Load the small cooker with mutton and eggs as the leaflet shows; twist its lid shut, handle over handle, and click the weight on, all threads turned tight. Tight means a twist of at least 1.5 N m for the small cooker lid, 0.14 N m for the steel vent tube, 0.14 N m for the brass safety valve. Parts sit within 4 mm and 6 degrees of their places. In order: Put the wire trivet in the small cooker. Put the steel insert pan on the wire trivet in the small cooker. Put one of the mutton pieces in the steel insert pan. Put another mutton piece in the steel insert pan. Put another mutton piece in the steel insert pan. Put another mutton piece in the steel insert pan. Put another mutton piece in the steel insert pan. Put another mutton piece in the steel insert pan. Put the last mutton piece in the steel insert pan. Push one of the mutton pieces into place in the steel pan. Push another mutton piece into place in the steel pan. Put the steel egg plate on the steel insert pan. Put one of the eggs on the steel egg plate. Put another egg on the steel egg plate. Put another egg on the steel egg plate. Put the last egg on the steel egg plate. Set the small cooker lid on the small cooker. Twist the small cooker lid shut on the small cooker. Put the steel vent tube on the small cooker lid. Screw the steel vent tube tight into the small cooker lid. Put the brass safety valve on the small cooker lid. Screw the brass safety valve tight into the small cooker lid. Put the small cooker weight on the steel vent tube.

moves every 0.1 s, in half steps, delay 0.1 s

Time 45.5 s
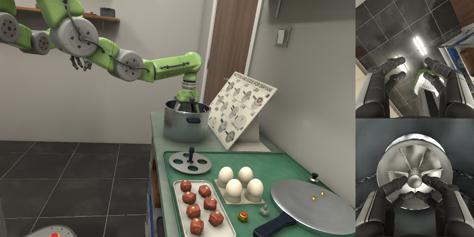C520 R519591494500600500402500479029t518478647i518523647m482508642r482492642e461529442 L372558586508598519591500459040t518528647i518472646m482472646r482528646e354524503

Rt500495500i500505500m500509502r500491502
Rm500513503r500487503
Rt500497500i500502500m500513503r500487503
Rm500510502r500490502
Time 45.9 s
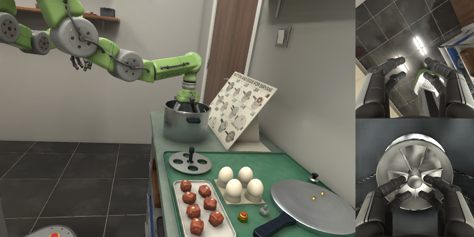C520 R519591494500600500402500479038t518473647i518527647m482520645r482480645e461530442 L372558586508598519591500459040t518528647i518472646m482472646r482528646e354524503

hold
R499498498500502500500m500504501r500496501
hold
hold
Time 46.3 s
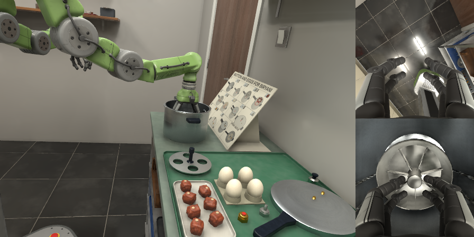C520 R519591494500600500402500479038t518473647i518527647m482526646r482474646e461529442 L372558586508598519591500459040t518528647i518472646m482472646r482528646e354524503

R499472498
R499444498
R499418498
R497408495500498500500t500504499i500497499m500497500r500503500
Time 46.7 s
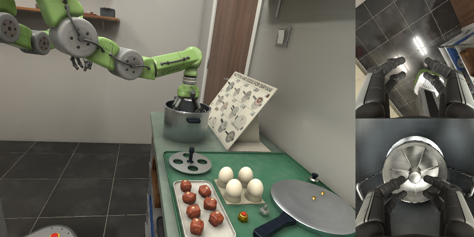C520 R519582494500600500402500479038t518473647i518527647m482526646r482474646e461527443 L373558586508598519591500459040t518528647i518472646m482472646r482528646e354524503

R498404483500496500500i500494499m500496499r500504499
R500414464498492501500t500509497i500487496m500488497r500512497
R499444424498480501500t500501500i500498500m500498500r500502500
R500472390499468503500i500503501m500502501r500498501
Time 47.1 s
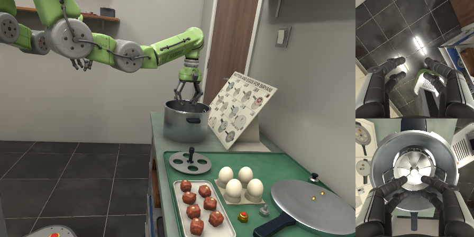C520 R519566487501600500404501473022t518480645i518518645m482518645r482481645e460522439 L372558586508598519591500459040t518528647i518472646m482472646r482528646e354524503

R498492366499462503500
R498498361498460501500i500503501
R498502361498460501500
R498504364498460501500
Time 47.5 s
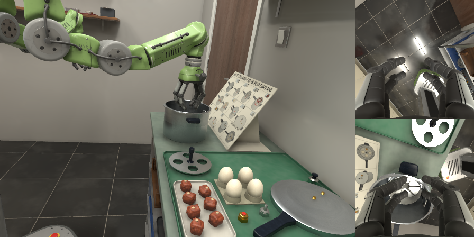C520 R519564460501600501415501448030t518477646i518523647m482523646r482477646e453523424 L372558585508598519591500459040t518528647i518472646m482472646r482528646e354524503

R498506364498460501500
R498506364498460501500
R498506361498460501500
R498508361498460501500
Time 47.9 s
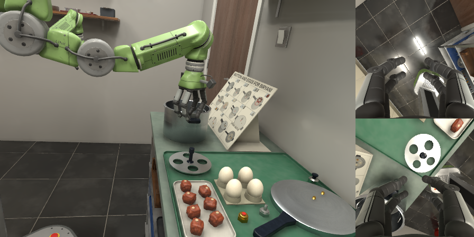C520 R518565433500600501432501427030t518477646i518523647m482523646r482477646e446522413 L372558586508598519591500459040t518528647i518472646m482472646r482528646e354524503

R498510361498460501500e482506464
R497508362497460499500e490512467 Le500498500
R497508362497460499500e495512469
R498506364498460501500
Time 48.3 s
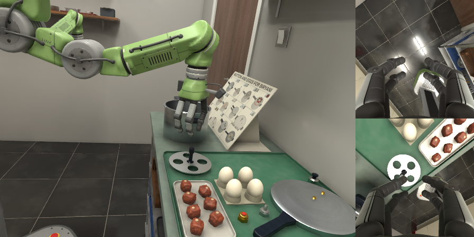C520 R518567406501600501455501411030t518477646i518523647m482523646r482477646e443524406 L373557585508598519591500459040t518528647i518472646m482472646r482528646e354524503

R498508373498464501500
R498506386497468499500
R497506411497474499500
R498504436498482501500
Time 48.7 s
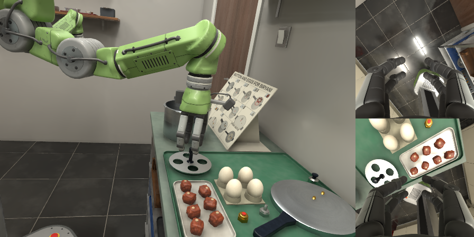C520 R518569383500600501476501403030t518477646i518523647m482523646r482477646e445522401 L373558585508598519591500459040t518528647i518472646m482472646r482528646e354524503

R499500467498490501500
R498500487
hold
hold
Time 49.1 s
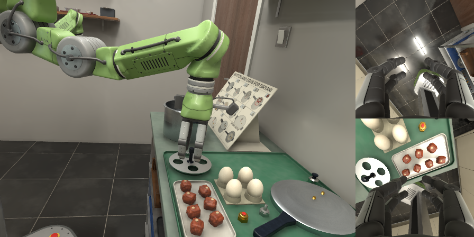C520 R518569379499600500481500402030t518477646i518523647m482523646r482477646e445521399 L373558585508598519591500459040t518528647i518472646m482472646r482528646e354524503

hold
hold
R504506503501510497500t500502500i500496499m500497499r500503499
R508516507500522496500t500505499i500491498m500491498r500509498
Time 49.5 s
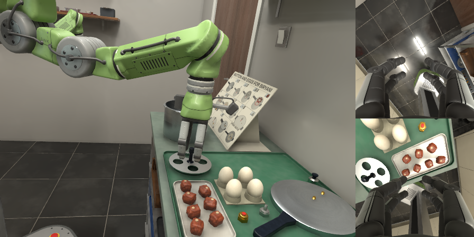C520 R518569379500600500478500402030t518477646i518523647m482523646r482477646e445522400 L373558585508598519591500459040t518528647i518472646m482472646r482528646e354524503

R513526511499534494500t500500501i500499500m500499500r500501500
R518532513496542493500t500498501i500503501m500502501r500498501
R520536517495550491500
R523538518495552491500t500499500
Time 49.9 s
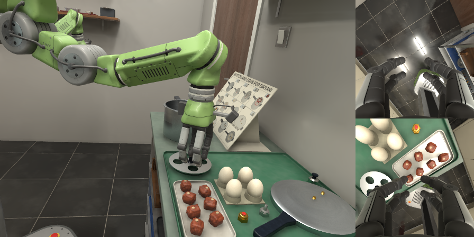C520 R522576382504600497452499412028t518478647i518522647m482521646r482478646e446528401 L373558585508598519591500459040t518528647i518472646m482472646r482528646e354524503

R523540518495554491500i500501500
R523540518494554492500
R520536517494550492500
R516532514495542494500
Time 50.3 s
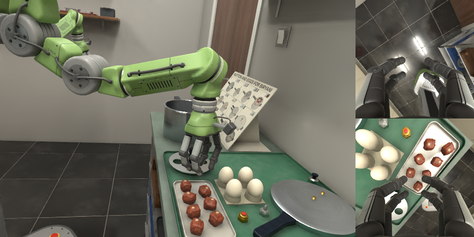C520 R527584385507599491423499436029t518477647i518523647m482522647r482478647e447534403 L373558585508598519591500459040t518528647i518472646m482472646r482528646e354524503

R513524511495534496500
R508518507496524497500
R505508504499514498500
R500502500
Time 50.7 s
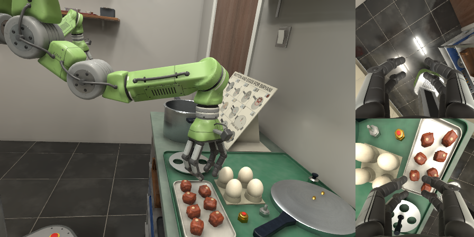C520 R529588387507599487413500451029t518477647i518523647m482522647r482478647e449536403 L373558585508598519591500459040t518528647i518472646m482472646r482528646e354524503

hold
hold
R497516499499494498500
R496532497499488498500
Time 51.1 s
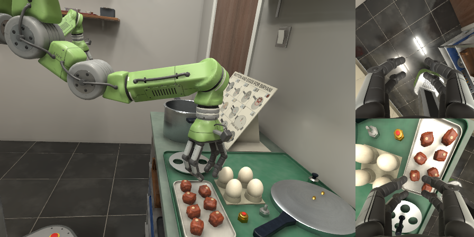C520 R529589387507599487413500450029t518477647i518523647m482522647r482478647e449536403 L373558585508598519591500459040t518528647i518472646m482472646r482528646e354524503

R495540498500490500500
R497532499
R499524498
R499516498
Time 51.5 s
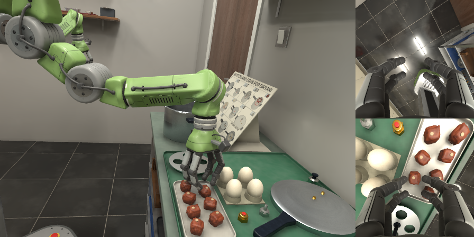C520 R529596387508599487416500446029t518477647i518523647m482520646r482478647e448538403 L373558585508598519591500459040t518528647i518472646m482472646r482528646e354524503

R496514497
R497508499
R497506499
R497506499m500501500
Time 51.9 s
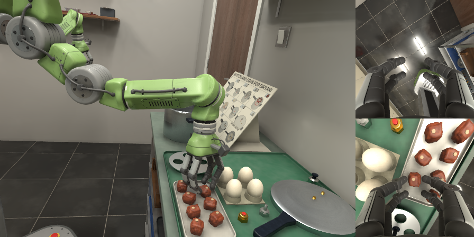C520 R529598387508599487416500446029t518477647i518523647m482522646r482478647e447539403 L373558585508598519591500459040t518528647i518472646m482472646r482528646e354524503

hold
hold
Rt500503500i500497500m500498500r500503500
Rt500506500i500495500m500496500r500505500
Ri500495500r500505500
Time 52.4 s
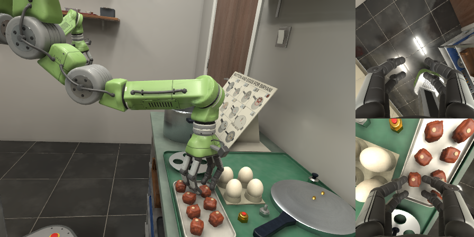C520 R529598387508599487416500446027t518479647i518521647m482521646r482479647e447539403 L373558585508598519591500459040t518528647i518472646m482472646r482528646e354524503

Rt500501500i500498500m500499500r500501500
Rt500501499i500497499r500501500
hold
hold
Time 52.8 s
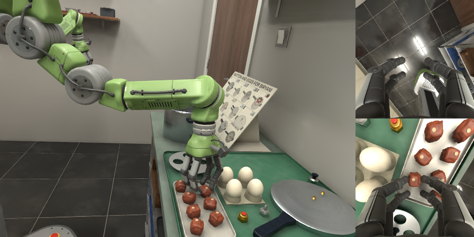C520 R529598387508599487416500446024t518480647i518520647m482519646r482482647e447539403 L373558585508598519591500459040t518528647i518472646m482472646r482528646e354524503

Ri500498499r500500499
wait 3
R500496500
hold
R499494498
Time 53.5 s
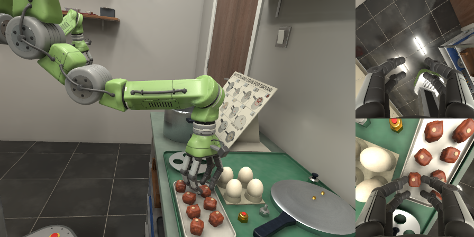C520 R529598387508599487416500446024t518480647i518520647m482519646r482482646e447539403 L373558585508598519591500459040t518528647i518472646m482472646r482528646e354524503

R497494499
R497492499
R497488499500498500500
R498480501
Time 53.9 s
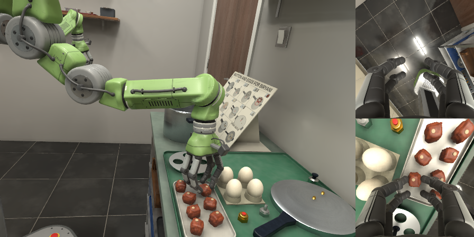C520 R529597387508599487416500446024t518480647i518520647m482519646r482482646e447539403 L373558585508598519591500459040t518528647i518472646m482472646r482528646e354524503

R499462503
R500444513
R498432544500494500500
R496434579500488500500
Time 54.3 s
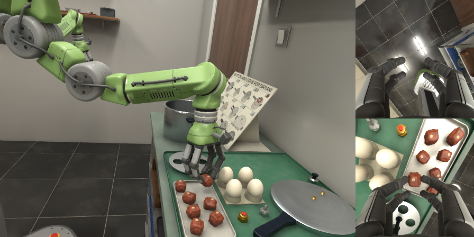C520 R529587391508599488417500445024t518480647i518520647m482520646r482482646e447536404 L373558585508598519591500459040t518528647i518472646m482472646r482528646e354524503

R496440606500482500500
R494446620501480502500
R495448626501480502500
R495450626501480502500
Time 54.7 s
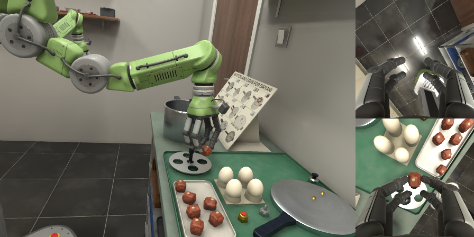C520 R528575414510599488425500434024t518480647i518520647m482520646r482482646e448532410 L373558585508598519591500459040t518528647i518472646m482472646r482528646e354524503

R494452624502480499500
R494452624502480499500
R495456626503480501500
R496458628501480502500
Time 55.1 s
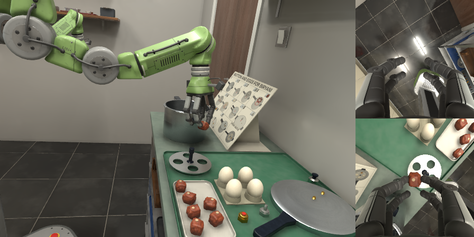C520 R528566440511599490435500424024t518480647i518520647m482520646r482482646e452526419 L373558585508598519591500459040t518528647i518472646m482472646r482528646e354524503

R495468631501480502500
R493476632502480499500
R494486633502480499500
R494496629502480499500
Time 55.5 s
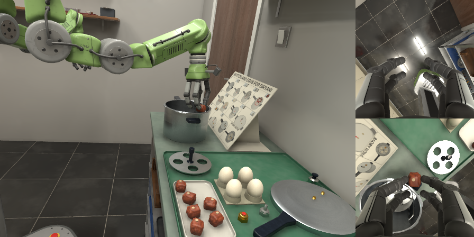C520 R527561467512599491446499416024t518480647i518520647m482520646r482482646e458521431 L373558586508598519591500459040t518528647i518472646m482472646r482528646e354524503

R496520610502484499500
R497546585502486499500
R499574546
R499588516
